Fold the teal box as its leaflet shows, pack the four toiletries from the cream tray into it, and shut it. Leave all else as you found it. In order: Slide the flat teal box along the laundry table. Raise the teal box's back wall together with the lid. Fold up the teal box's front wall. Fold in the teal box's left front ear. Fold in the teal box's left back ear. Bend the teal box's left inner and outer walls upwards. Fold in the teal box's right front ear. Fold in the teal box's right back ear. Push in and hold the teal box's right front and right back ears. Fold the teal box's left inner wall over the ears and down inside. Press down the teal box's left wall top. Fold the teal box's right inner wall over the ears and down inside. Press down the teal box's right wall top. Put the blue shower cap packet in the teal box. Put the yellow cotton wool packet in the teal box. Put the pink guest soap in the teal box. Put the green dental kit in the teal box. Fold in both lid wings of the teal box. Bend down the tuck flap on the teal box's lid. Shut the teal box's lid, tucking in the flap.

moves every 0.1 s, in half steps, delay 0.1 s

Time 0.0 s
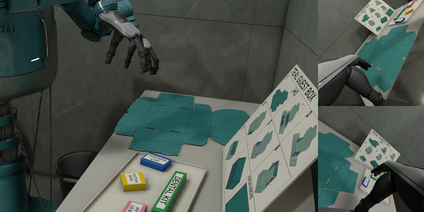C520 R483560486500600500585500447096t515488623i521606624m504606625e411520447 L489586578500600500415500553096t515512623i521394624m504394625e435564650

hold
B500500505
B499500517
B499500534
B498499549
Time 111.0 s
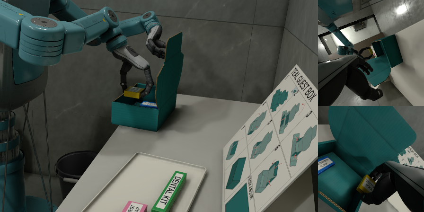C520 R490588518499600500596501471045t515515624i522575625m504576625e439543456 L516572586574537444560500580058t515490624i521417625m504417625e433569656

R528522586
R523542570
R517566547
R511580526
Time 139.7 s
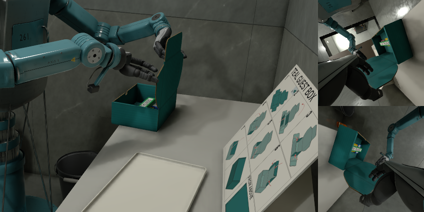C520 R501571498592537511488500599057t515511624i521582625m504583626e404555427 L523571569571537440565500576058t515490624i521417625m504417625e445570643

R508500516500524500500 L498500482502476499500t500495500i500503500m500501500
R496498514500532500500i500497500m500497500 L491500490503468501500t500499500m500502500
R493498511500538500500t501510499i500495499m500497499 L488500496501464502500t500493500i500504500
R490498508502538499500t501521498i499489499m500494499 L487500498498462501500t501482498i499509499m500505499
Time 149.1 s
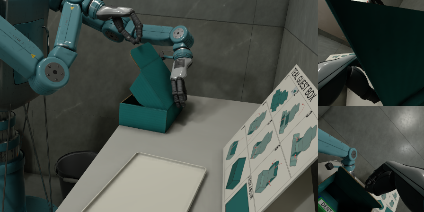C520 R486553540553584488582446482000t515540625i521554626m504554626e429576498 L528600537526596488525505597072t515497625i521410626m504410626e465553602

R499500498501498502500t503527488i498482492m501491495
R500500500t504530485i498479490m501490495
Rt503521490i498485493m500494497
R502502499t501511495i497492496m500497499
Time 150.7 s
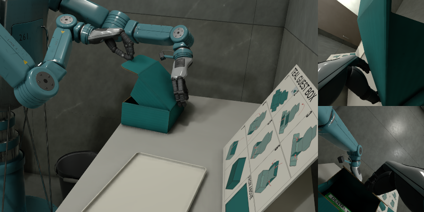C520 R482569542568572486570431484000t513543624i521549625m504551625e423583487 L529600537526596488524505597072t512497624i519410625m504410626e465553601

R516556492494500475500 Lt504501500i504498500
R522550491494498477500t503504499i500499500
R530546490496498482500t503508497i499495498m500497499e498498480 Lt504501500i503497500
R534538489498500488500t503510497
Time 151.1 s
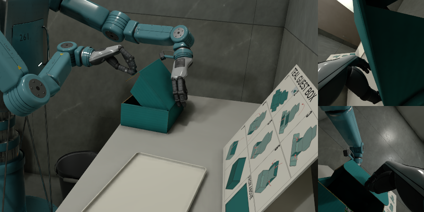C520 R485579541578560482558420487000t513543624i521549625m504550625e418586481 L529600537526596488524505597072t515497624i521410625m504410626e465553602

R525522492t502507498i499495498 Li502498500
R508508498499500498500t503507498 Lt502502501
R492492502501500502500t503503498i500497498m500499499 Lt501502501
R481482506502500506500t502500499i500500499m500501499
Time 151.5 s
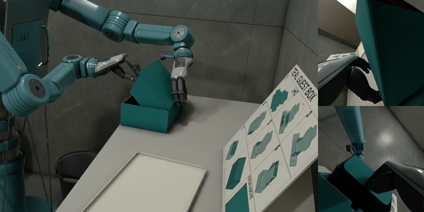C520 R490585539583553482552415488000t513544624i521551626m504551625e419585480 L528600537526596488524505597073t517497624i522409625m504410626e465553602

R479478507502500508500t502491500i500508500m500508500 Li501499500
R479480507501500510500t502496501i500503500m500504501
R483484506502500514500t502491501i500507500m500508501 Lt499498500i499502500m500501499
R485486505503500516500t501496500i500503500 Lt499493500i499506500m500502499
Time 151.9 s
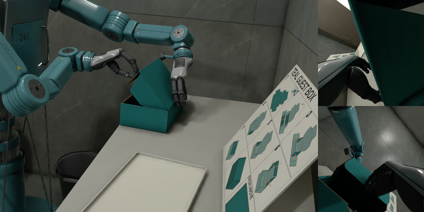C520 R486581540580558482556418487001t515539624i521555625m504554624e418586481 L528600537526596488524505597075t516499625i522409625m504410626e465553602

R487486504503500516500t500492500i500509500m500512500 Lt499488500i499509500m500504499
R489486506504500518500t500498500i500503500m500507501 Li500506501m500502500
R491486505504500518500t500493500i500506500m500511500 Lt500495500i500502501
R490484503504500518500t500497500i500503500m500506501e511494513 Lt500501500i500498501m500498501
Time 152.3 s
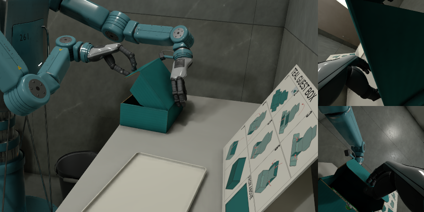C520 R483579542572568484566426485016t515532624i521562625m504564625e418586484 L528600536526596488525505597060t515489625i521415625m504413625e465553602

R492482502503500516500t500492500i500508500m501511500 Lt500504500m500498500
R496478501503500516500t500496500i500504500m500500501 Lt500505500i501498500
R498478501504500518500t500492500i500508500m500502500 Lt500505500m500499500
R500478500504500520500t500496500i500503500m500498500 Li501498499
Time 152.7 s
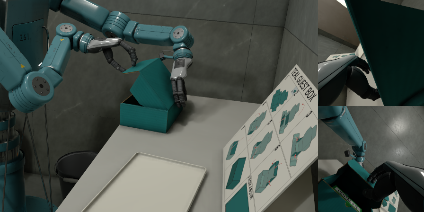C520 R481575542563576486574435484030t515526624i521568625m504573625e420585487 L528600537526596488525505597064t515491625i520413626m504411625e465553602

R504478499505500522500t500493500i500506500m500504499e525478517 Lm500499500
R510474499506500523500t500497500i500502500m500502500e539466510 Lt500504500i500497500m500499500
R520472496506500525500t500494500i500506500m500506500e545456510 Li500497500
R527472493507500529500t500498500i500502500m500502500e545454508
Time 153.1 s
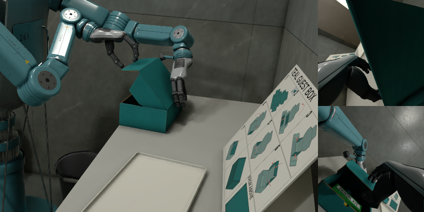C520 R481571542552584488582446482038t515521624i521573625m504573625e425580490 L528600537526596488525505597068t515494625i521411625m504410625e465553602

R535476491506500530500t500494500i500505500m500505500e542452505 L500500500
R543480490505500528500t500498500i500502500m500502500e537454503
R554488484506500525500t500495500i500505500m500504500e535452491
R558494483507500523500m500503500e534452481
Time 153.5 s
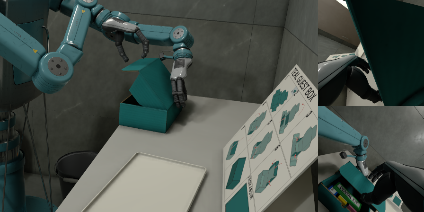C520 R488566540531595492593468480048t515515624i521578625m504578625e434571492 L528600537526596488525505597073t515497625i521409625m504410625e465553602

R540498487504500513500e520468485
Re506488494
R500500500500500500500
hold
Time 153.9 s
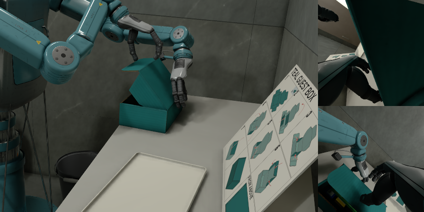C520 R495565538521598495595479479054t515512624i521581625m504581625e439564489 L528600537526596488525505597073t515497625i521409625m504410625e465553602

R500502500 Li500501500
R500514500501500502500e501500489
R500526500e502498480
R499532498501498502500e498504482
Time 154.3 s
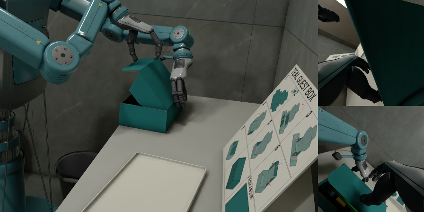C520 R495566538520598496596480479054t515512624i521581625m504581625e439564488 L528600537526596488525505597073t515497625i521409625m504410625e465553602

R497532499
R496530501501500502500 Li501500500
R498530501501500502500
R500530500t501500500
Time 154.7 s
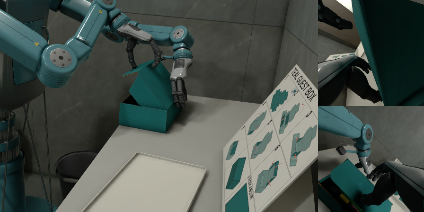C520 R495573538519598496596481480054t515512624i521581625m504581625e438565486 L528600537526596488525505597073t515497625i521409625m504410625e465553602

R502532499501500502500
R504530499
R506530498
R510530497
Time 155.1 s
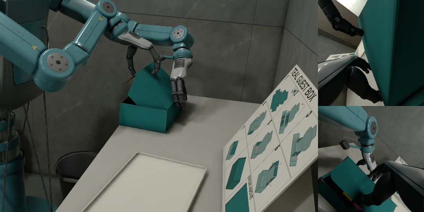C520 R495579538517598496596482479055t515512624i521582625m504581625e436568485 L528600537526596488525505597073t515497625i521409625m504410625e465553602

R511528496
R510518497i500499500
hold
R502504499t500508500i500497500m500498500
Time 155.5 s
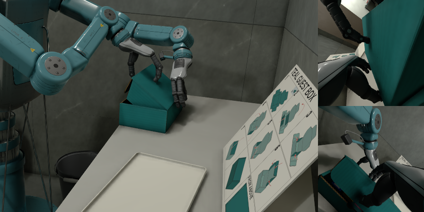C520 R496584538518598496596482480059t515509624i521582625m504582625e434570484 L528600537526596488525505597073t515497625i521409625m504410625e465553602

Rt500510500i500496500
R502504499499500498500
R500514500497500490500t501508500m500497500
R500524500497500484500
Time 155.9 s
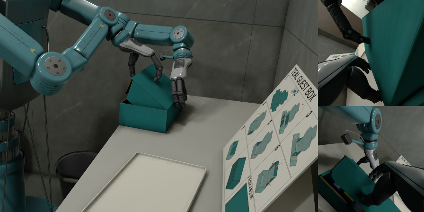C520 R497584538518598496596481480055t515511624i521581625m504581625e434570484 L528600537526596488525505597073t515497625i521409625m504410625e465553602

R496530499496500480500i500497500
R492532501496500480500t501506500i500499500m500499500
R490530503496500489500t501504500e486512490 Li499500500
R489526504t500503500i500501500m500501500
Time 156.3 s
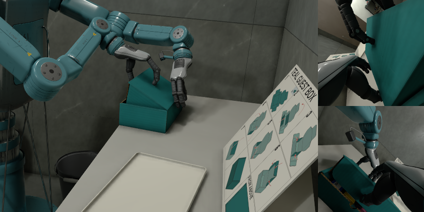C520 R496588538532595493593468481054t515511625i521579625m504580625e431574482 L528600537526596488525505597073t515497625i521409625m504410625e465553602

R491522505501502510500t500502500
R491522505506502523500i500501500
R495520504508500531500t500506500i500498500m500497500 Li501500500
R499520503507500534500t500507499i500496500m500496500
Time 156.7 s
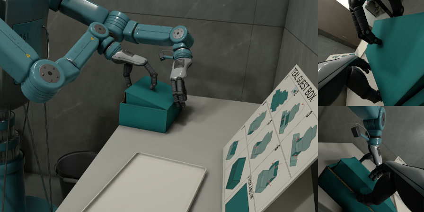C520 R493592539527596494594472479056t515512625i521581625m504583625e430575482 L528600537526596488525505597073t515497625i520409625m504410625e465553602

R501518502507500534500t500505499
R501518502506500532500t500503500i500497500
R500514500505498522500t500501500m500496500
Rt500495500i500504500m500500501
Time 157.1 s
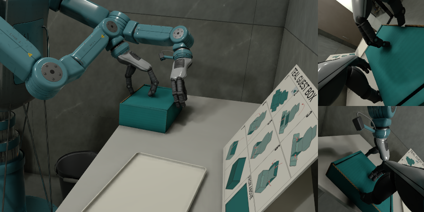C520 R493595539507600498597492479049t516517624i521579625m504582625e431574486 L528600537526596488525505597073t515497625i521409625m504410625e465553602

hold
Ri500505500
R497506497t500497501i500505501m501501501 L501494504
R494478483i500505501 L509464520
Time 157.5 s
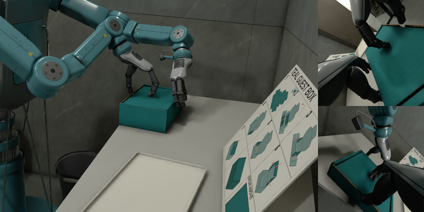C520 R493595539502600499598497479054t515513624i521581625m504582625e432574486 L528600537526596488525505597073t515497625i521409625m504410625e465553602

R491448461501498502500t500498500i500504500m501502500e519474460 L516432541t501501499i500499500m500498500
R491436435499496498500t500496500i500503500m500504500e523454421 L509422560
R488446413499496498500e512448395 L495430575t500504500i500496500m500496500
R485456402499496498500t500493500i500504500m499506500e493462395 L484442587
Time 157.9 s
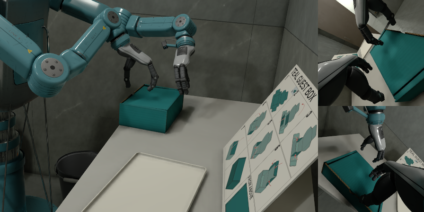C520 R491587532502600499598498481061t515510625i521586626m505584625e434569477 L530589544526596488525505597074t515498624i521409625m504409625e467550609

R483458398499494498500t500497500i500501500m500503500e477478404 L477450592t500501500i500499500m500499500
R483460398499494496500t500493500i500506500m500507500e467484412 L474454595t500504500i500496500m500496500
R485460397499496496500t500497500i500503500m500503500e459482414 L472454595t500503500
R485462397499496496500t500492500i500508500m500508500 L471456598t500506500i500494500m500493500
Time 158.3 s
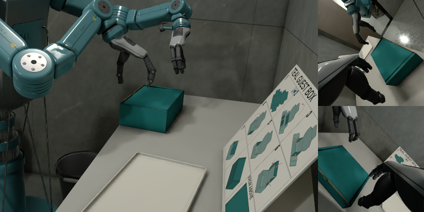C520 R488579513504600499599496484070t515505625i521589626m504589626e430563456 L526578561526596488525505597080t515501624i521406625m504406625e464549627

R486464406499494496500t500493500i500506500m500506500 L475458590t500504500
R491478440 L485474556
R497492478 L494492519
hold
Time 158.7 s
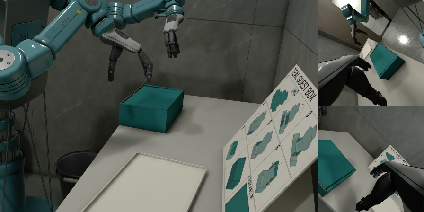C520 R485571492508600499599492488088t515495625i521598626m504598626e421559442 L521569581526596488525505597094t515508624i521399625m504399625e460548640

hold
R500500500
hold
L502500499
hold
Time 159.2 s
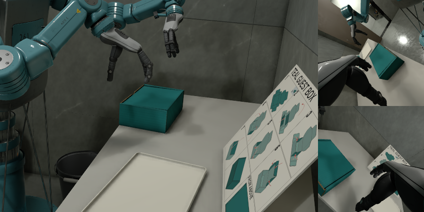C520 R485571492508600499599492488089t515495625i521598626m504598626e421559442 L520569581526596488525505597094t515507624i521399625m504399625e459548640

L500500500
hold
hold
hold
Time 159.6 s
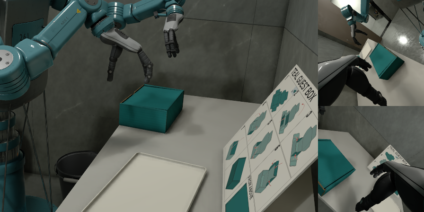C520 R485571492508600499599492488089t515495625i521598626m504598626e421559442 L520569581526596488525505597094t515507624i521399625m504399625e460548640

hold
hold
hold
hold
